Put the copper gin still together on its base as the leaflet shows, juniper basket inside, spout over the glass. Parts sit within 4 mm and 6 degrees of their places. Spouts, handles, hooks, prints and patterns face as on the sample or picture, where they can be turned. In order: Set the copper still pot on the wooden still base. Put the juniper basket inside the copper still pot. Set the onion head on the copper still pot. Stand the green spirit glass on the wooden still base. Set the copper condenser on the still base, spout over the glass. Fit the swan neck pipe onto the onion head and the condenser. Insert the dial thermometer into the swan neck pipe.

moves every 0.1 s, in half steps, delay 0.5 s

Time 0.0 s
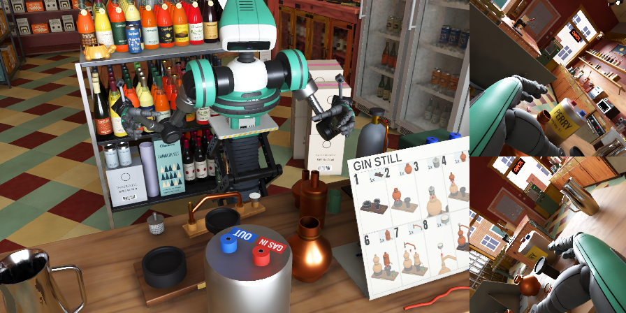C528 R423631560592503460460505408096t515488623i521606624m504606625r487607622l472604602e420685659 L572629540422507438439512578096t515512623i521394624m504394625r487393622l472396602e600684654

hold
R500496500 L500496500e505492502
R498486501e502492495 L499484503e517476506
R499474503e503482494 L499470503e522458511
R499462503e503470494 L499460503e521444513
R501452502e501462493 L499454503e520436512
R501446502e495458491 L501446502e520434507
R500448500500500500500e494460494 L500450500500500500500e515438506
R499456498e498460497 L499456498e510444506
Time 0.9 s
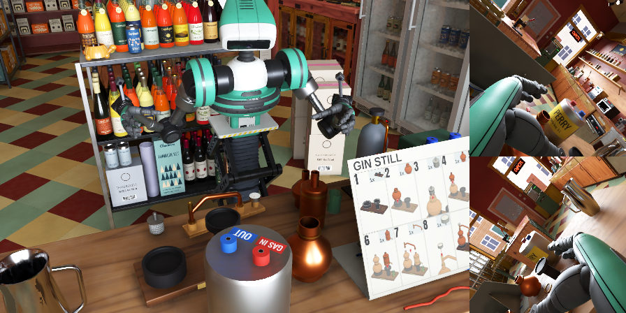C528 R422629560592503460460505408096t515488623i521606624m504606625r487607622l472604602e420684659 L572627540422507438439512578096t515512623i521394624m504394625r487393622l472396602e601682654

R499460498e500460500 L499460498e507448508
R500458500e500460500 L502460499e507448508
R501458502e500460500 L503458501e506448506
R502462499e502462499 L500460500e504450507
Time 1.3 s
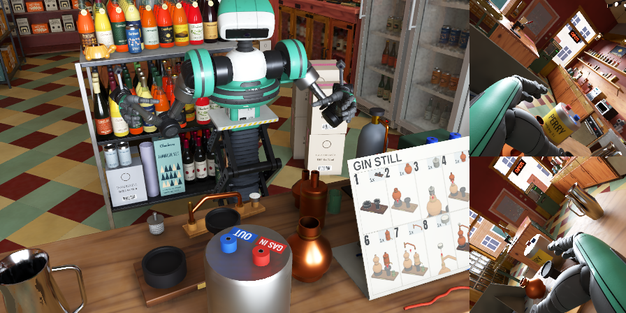C528 R422618561592503460460505408096t515488623i521606624m504606625r487607622l472604602e419676657 L572616541422507438439512578096t515512623i521394624m504394625r487393622l472396602e606669656

R502462499e502462499 L500462500e504450507
R500460500e502460499 L502462499e506450506
R500460500e502460499 L500462500e506450506
R500462500e502460499 L500462500e503450505
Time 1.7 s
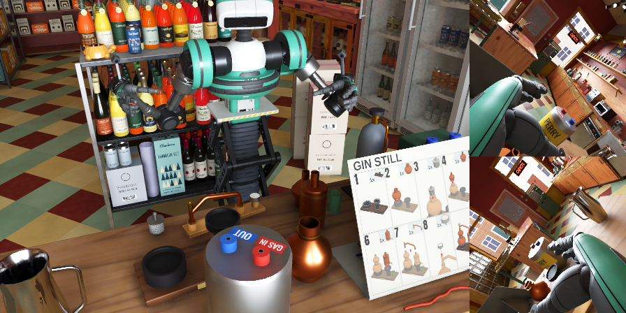C528 R422609561592503460460505408096t515488623i521606624m504606625r487607622l472604602e419668656 L572606540422507438439512578096t515512623i521394624m504394625r487393622l472396602e607657657

R500460500e501460497 L500460500e505450504
R500460500e503460496 L500462500e505452504
R502462499e503460498 L501464497e505452504
R501464497e504462500 L501466497e506452506
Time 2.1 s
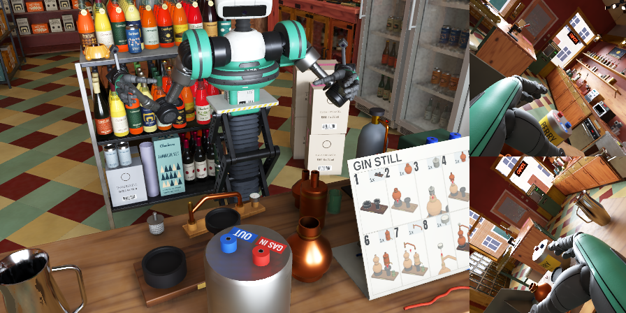C528 R422600560592503460460505408096t515488623i521606624m504606625r487607622l472604602e419659656 L572598540422507438439512578096t515512623i521394624m504394625r487393622l472396602e609646659

R501472497e510464501 L500472500e505454509
R500482500e510476501 L500484500e505466509
Re506490499
hold
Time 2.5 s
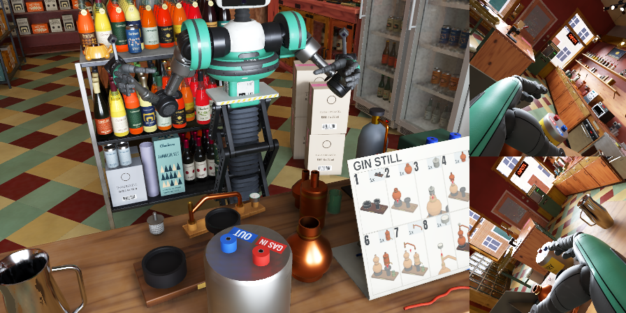C528 R422592560592503460460505408096t515488623i521606624m504606625r487607622l472604602e419651655 L572589540422507438439512578096t515512623i521394624m504394625r487393622l472396602e610635660

hold
hold
hold
B501500500
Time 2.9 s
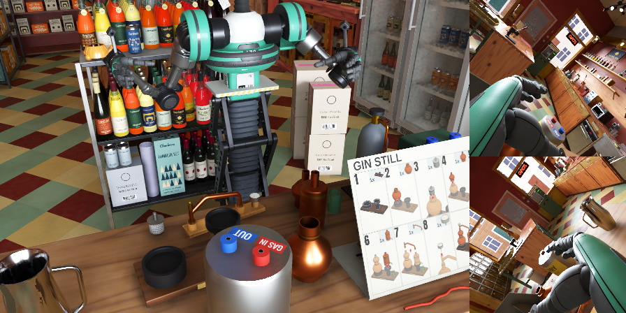C528 R423587560592503460460505408096t515488623i521606624m504606625r487607622l472604602e421643655 L572585540422507438439512578096t515512623i521394624m504394625r487393622l472396602e611626661

B505497499
B513493498
B522489498
L498502488 B529486497
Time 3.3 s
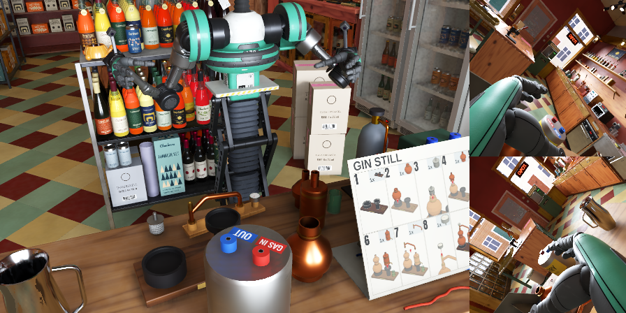C528 R423587560592503460460505408096t515488623i521606624m504606625r487607622l472604602e421643655 L572585540422507438439512578096t515512623i521394624m504394625r487393622l472396602e611626661

B534483496
B538480496
B541479496
B541479495
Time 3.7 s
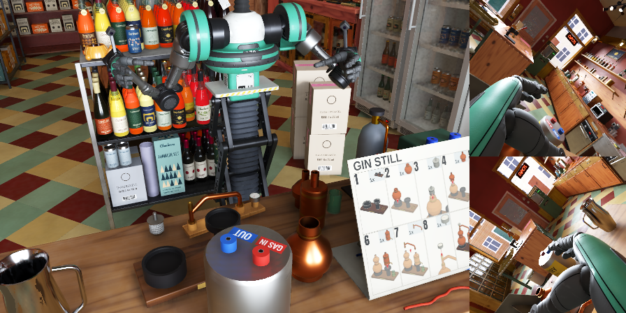C528 R422586558592503460460504409096t515488623i521606624m504606625r487607622l472604602e420643653 L571584537422507438439513578096t515512623i521394624m504394625r487393622l472396602e610626658

B540480495
B537482496
B533484497
B526487497
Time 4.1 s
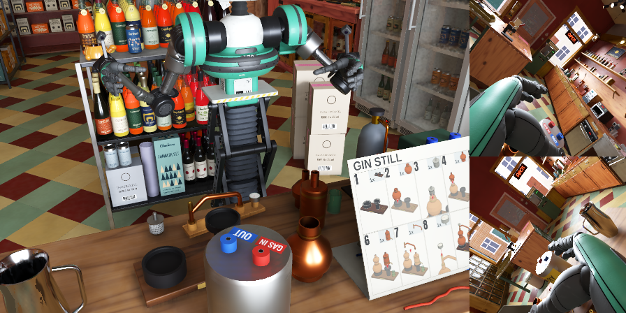C528 R418587540591503459459505409096t515488623i521606624m504606625r487607622l472604602e418643638 L567585518421507439440512579096t515512623i521394624m504394625r487393622l472396602e608626641

L501496506500500500500 B519490498
B511494499
hold
hold
